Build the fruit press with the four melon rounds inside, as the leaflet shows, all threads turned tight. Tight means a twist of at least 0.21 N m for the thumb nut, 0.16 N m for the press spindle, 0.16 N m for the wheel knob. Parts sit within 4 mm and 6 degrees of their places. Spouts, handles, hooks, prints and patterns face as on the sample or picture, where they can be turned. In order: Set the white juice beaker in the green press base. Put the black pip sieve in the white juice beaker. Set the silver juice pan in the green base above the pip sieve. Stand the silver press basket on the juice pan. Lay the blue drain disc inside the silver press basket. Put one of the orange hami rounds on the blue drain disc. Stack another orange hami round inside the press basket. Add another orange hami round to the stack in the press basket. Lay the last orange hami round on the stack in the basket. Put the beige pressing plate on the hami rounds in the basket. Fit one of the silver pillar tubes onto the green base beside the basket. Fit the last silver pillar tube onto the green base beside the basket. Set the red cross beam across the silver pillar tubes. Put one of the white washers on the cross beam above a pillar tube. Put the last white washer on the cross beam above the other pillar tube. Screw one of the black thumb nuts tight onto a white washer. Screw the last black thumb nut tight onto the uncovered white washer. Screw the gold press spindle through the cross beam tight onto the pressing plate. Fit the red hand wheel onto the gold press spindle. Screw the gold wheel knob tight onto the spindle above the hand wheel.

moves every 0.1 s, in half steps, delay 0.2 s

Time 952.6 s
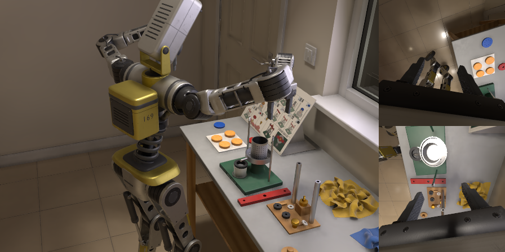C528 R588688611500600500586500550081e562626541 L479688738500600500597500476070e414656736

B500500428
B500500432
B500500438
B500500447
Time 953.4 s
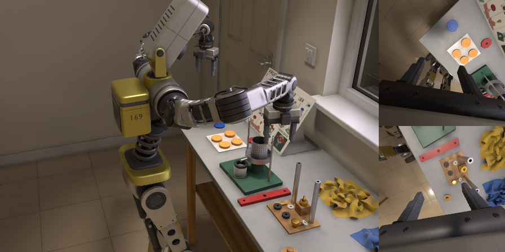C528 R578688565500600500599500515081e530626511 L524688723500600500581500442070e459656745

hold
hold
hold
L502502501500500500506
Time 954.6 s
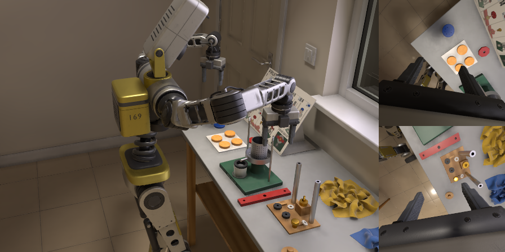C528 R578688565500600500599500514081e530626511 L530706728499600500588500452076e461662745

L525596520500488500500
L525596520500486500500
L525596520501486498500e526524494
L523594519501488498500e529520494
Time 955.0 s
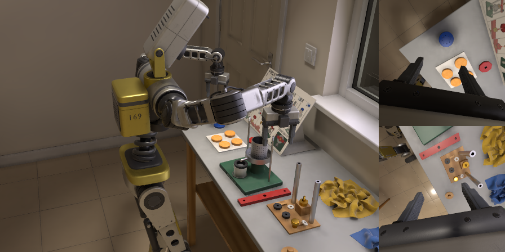C528 R578688564500600500599500514081e530626511 L536728733499600500592501461076e466668745

L520590517500488500500e529528491
L518582513500488500500e527530490
L511564508501492498500
L504542505501494498500
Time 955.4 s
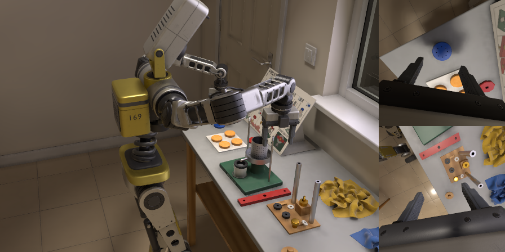C528 R578688564500600500599500514081e530626511 L540748737499600500596501471076e473674743

L502520501
L500506500
hold
hold
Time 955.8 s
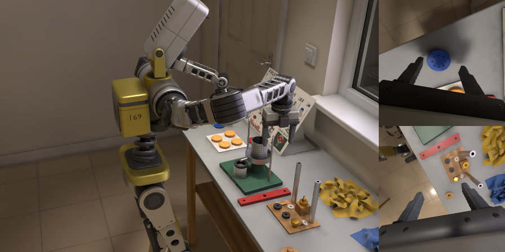C528 R578688564500600500599500514081e530626511 L541757738500600500597500474076e474676742

L494514498
L488528496
L490534497
L493530500
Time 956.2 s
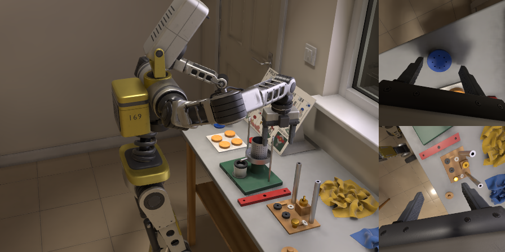C528 R578688564500600500599500514081e530626511 L540761737500600500597500474076e474677742

L497520500
L500506500
hold
L500500497500500500479
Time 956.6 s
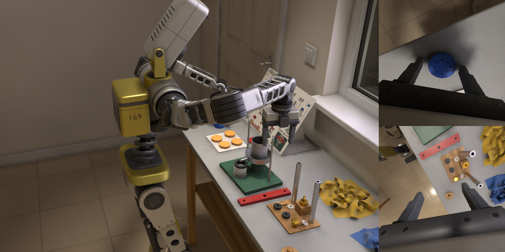C528 R578688564500600500599500514081e530626511 L539764737500600500597500474076e474678741

L500500500
hold
L500500500500500500496
hold
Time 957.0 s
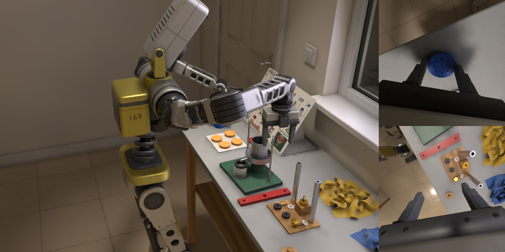C528 R578688564500600500599500514081e530626511 L539764737500600500597500474057e474678741

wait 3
L500484500
L498470496500502500500
L490460476500506500500
L484456454500510500500
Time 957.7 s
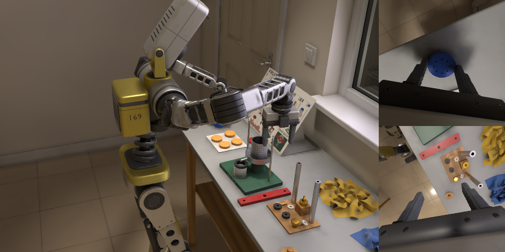C528 R578688565500600500599500514081e530626511 L539761737500600500596500474057e473677742

L476454434500514500500
L470454419500516500500
L467456412499516502500
L465460411499516502500
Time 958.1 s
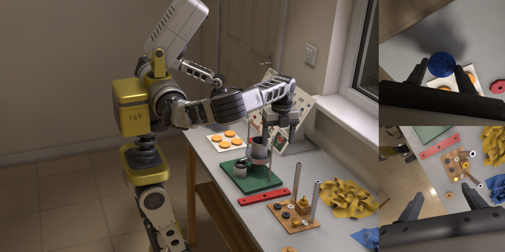C528 R578688564500600500599500514081e530626511 L533750721500600501593500463057e468674743

L467460409499516502500
L469460409499516502500
L472460409497516500500
L476460406498516499500e541494490
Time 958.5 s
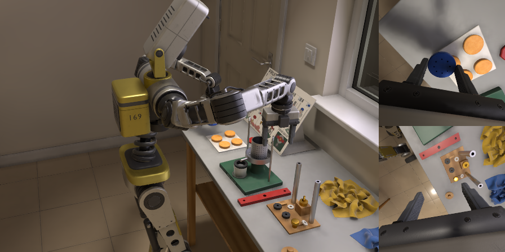C528 R578688564500600500599500514081e530626511 L527742703500600501588500453057e469673744

L486458406500518500500
L496456406499518502500
L509456405499518502500
L521454409500518500500
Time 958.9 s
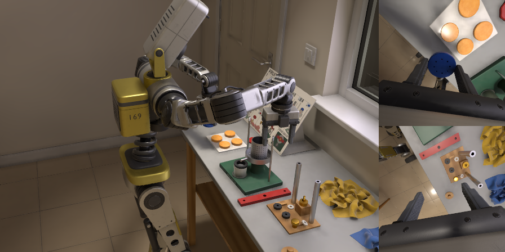C528 R578688564500600500599500514081e530626511 L524731680500600500580500440057e481672741

L533454413500518500500
L544454418500518500500
L553456423500518500500
L561458428498518499500e575474433
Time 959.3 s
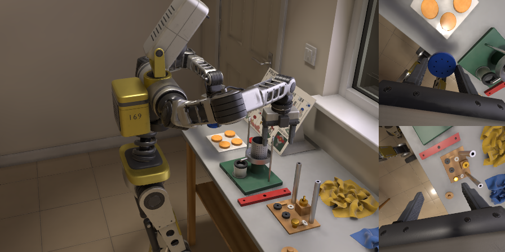C528 R578688564500600500599500514081e530626511 L530722663500600501572500431057e502671729

L570460434498518499500
L576462439500516500500
L579464441500516500500
L580468440498518499500
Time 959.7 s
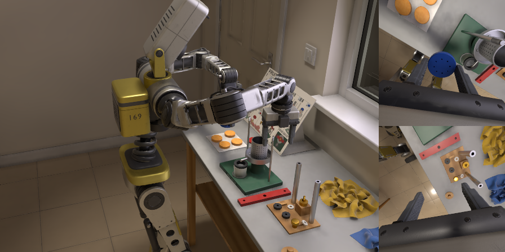C528 R578688565500600500599500514081e530626511 L546713648499600500563501422057e518665714

L580478440498520499500
L581490442500520497500
L573510449500520497500
L558530460500520497500
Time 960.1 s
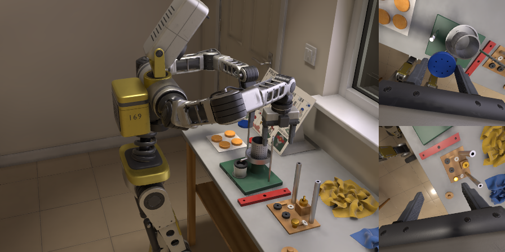C528 R578688564500600500599500514081e530626511 L563708635499600500551500414057e527662697

L535542476500516497500
L516540492500510500500
L504524501500504500500
hold
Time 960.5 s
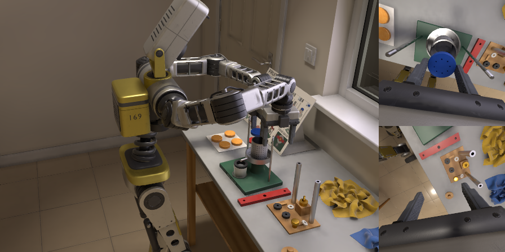C528 R578688564500600500599500514081e530626511 L572715629499600500540500408057e530664687

hold
hold
L509514504
L517528507
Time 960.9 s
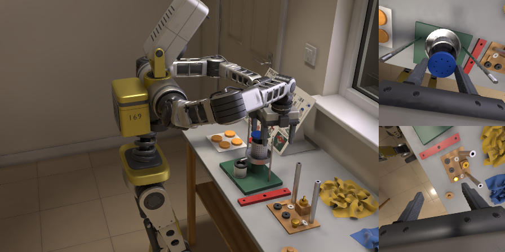C528 R578688564500600500599500514081e530626511 L572716629500600500540500408057e530665688

L512532504
L504526501
L502514501
hold
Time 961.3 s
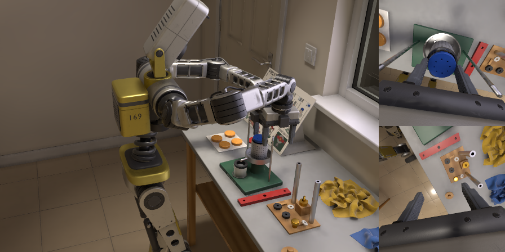C528 R578688564500600500599500514081e530626511 L574722630500600500540500408057e530668687

L500500500
hold
L500500500500500500511
hold
hold
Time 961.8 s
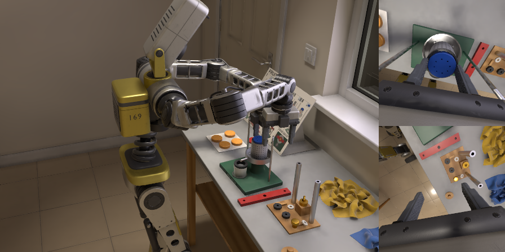C528 R578688564500600500599500514081e530626511 L574723630500600500540500408068e530668687

hold
L500498500
L500494500
L500488500
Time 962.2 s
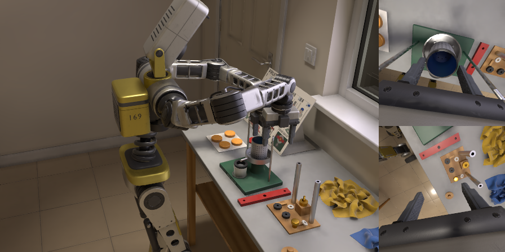C528 R578688564500600500599500514081e530626511 L574723630500600500540500408068e530668687

L500486500
L500488500
L500494500
hold
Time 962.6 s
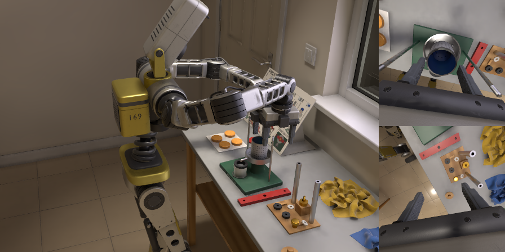C528 R578688564500600500599500514081e530626511 L574720630500600500540500408068e530667687

hold
L497482500500494500500
L495462504500486500500
L483448513500476500500
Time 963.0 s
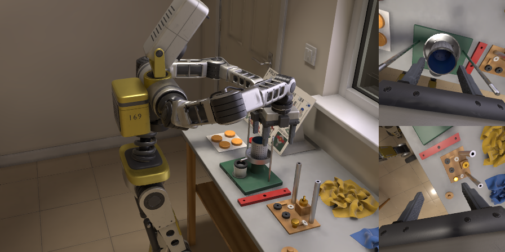C528 R578688564500600500599500514081e530626511 L574718630500600500541500409068e530666687

L468446521500468500500
L448470534500464500500
L431500544500462500500
L425528549499464502500
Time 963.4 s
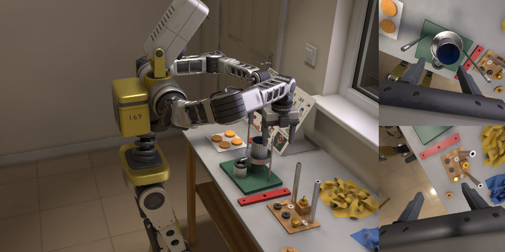C528 R578688564500600500599500514081e530626511 L567709635500600500561500420068e528662695

L427544551499468502500
L433554555502470501500
L438558562502470501500
L448560569499470502500
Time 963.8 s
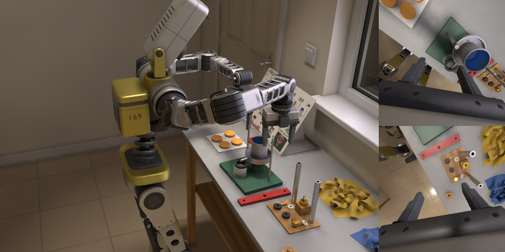C528 R578688564500600500599500514081e530626511 L551717646501600500579500438068e520667711

L457558573499470502500
L462558576502470501500
L468556578502470501500
L476556581500472500500
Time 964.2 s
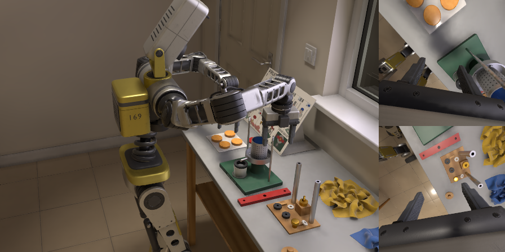C528 R578688564500600500599500514081e530626511 L540731664500600500592500461068e506674725

L479556584500472500500
L482556586500472500500
L486554584500472500500
L489550581500472500500
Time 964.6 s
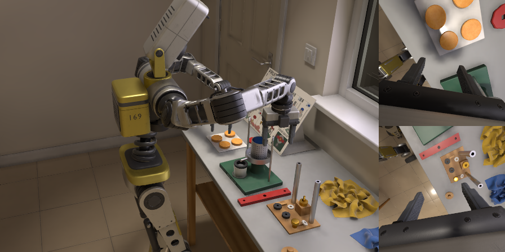C528 R578688565500600500599500514081e530626511 L536742680500600500598500479068e490678735

L492546576500476500500
L495536558500482500500
L498522538500488500500
L500510517502494501500
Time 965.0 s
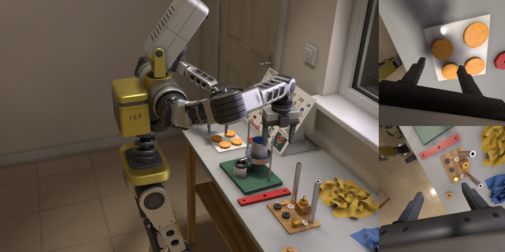C528 R578688565500600500599500514081e530626511 L534752696500600499600500497068e479679740

L501502506
Le504492501
hold
hold
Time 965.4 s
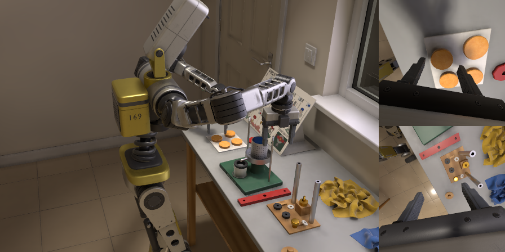C528 R578688564500600500599500514081e530626511 L534754699500600500600500500068e479679740

L500518497500500500497
L498534499500500500496
L497540500
L500534500500500500497
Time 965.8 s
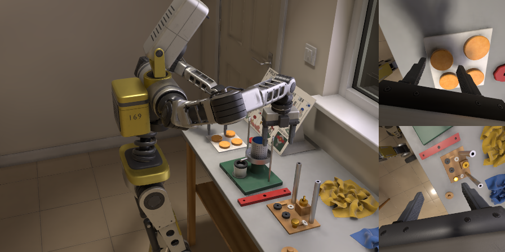C528 R578688564500600500599500514081e530626511 L534757698500600500600500500064e479680739

L498520499
L500506500
L500500500
L500500500500500500497
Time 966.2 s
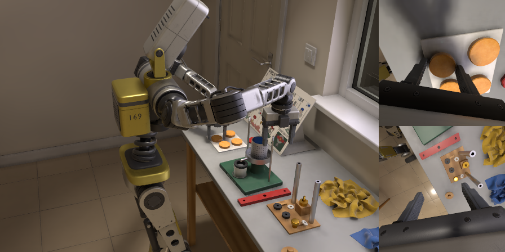C528 R578688564500600500599500514081e530626511 L534762698500600500600500500061e480682739

L500500500500500500496
hold
L500498500500500500497
hold
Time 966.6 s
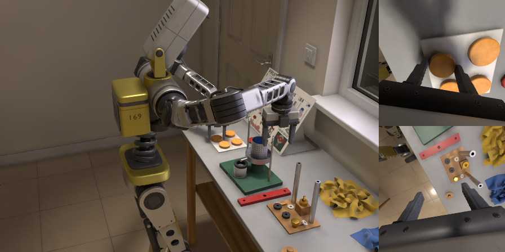C528 R578688564500600500599500514081e530626511 L534762698500600500600500500054e480682739

L500500500500500500497
hold
hold
hold
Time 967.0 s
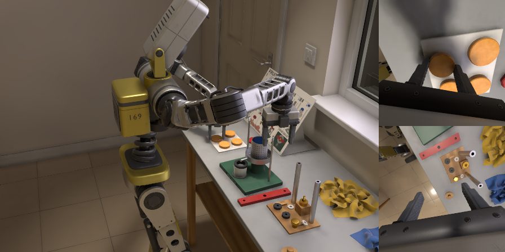C528 R578688564500600500599500514081e530626511 L534762698500600500600500500049e480682739

L500500500500500500497
L500500500500500500496
L500500500500500500509
L500500500500500500497
L500500500500500500496
L500500500500500500509
L500500500500500500509
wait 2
L500482500
L500464497
L501454486500502500500
L502452470500504500500
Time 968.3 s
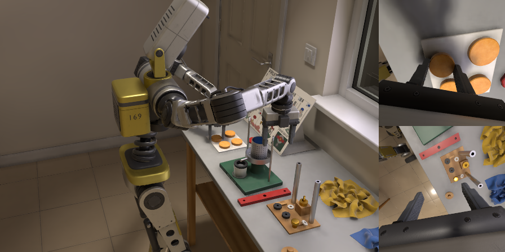C528 R578688565500600500599500514081e530626511 L534758698500600500600500500050e479681739

L504446446500508500500
L503444428500510500500
L504444416500508500500e554492480
L506446413500508500500e564490472
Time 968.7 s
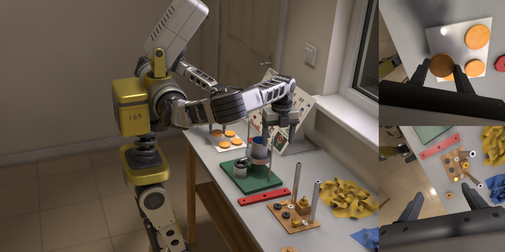C528 R578688565500600500599500514081e530626511 L534746687500600500600500495050e485679738

L508446414500510500500e569492463
L510446414499510502500e570490457
L519446415500510500500e573488449
L528446417500510500500e574484442
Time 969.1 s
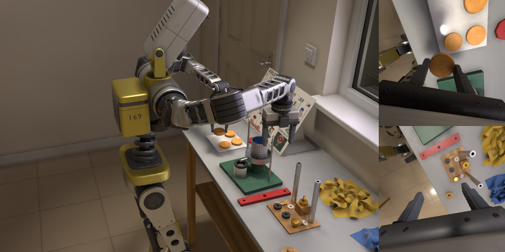C528 R578688565500600500599500514081e530626511 L536734668500600500599500488050e500676730

L537446421500510500500e570480437
L545444427498508499500e562474438
L552446434498508499500
L560446437500510500500
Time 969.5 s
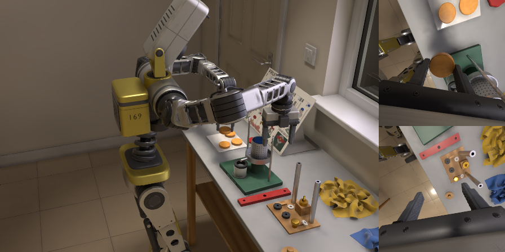C528 R578688564500600500599500514081e530626511 L544722651500600500598500481050e515672717

L566448442500510500500
L571452445498510499500
L576462449498510499500
L573476449500512500500
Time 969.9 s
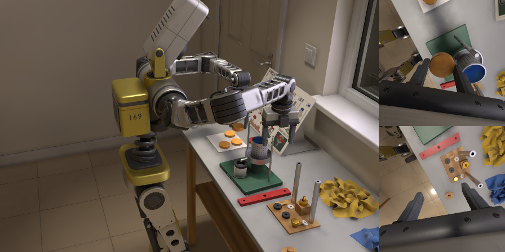C528 R578688564500600500599500514081e530626511 L556712639500600500597501474050e525665701

L562506458501512498500
L547532469500512497500
L526542484500508497500
L511538495500504497500
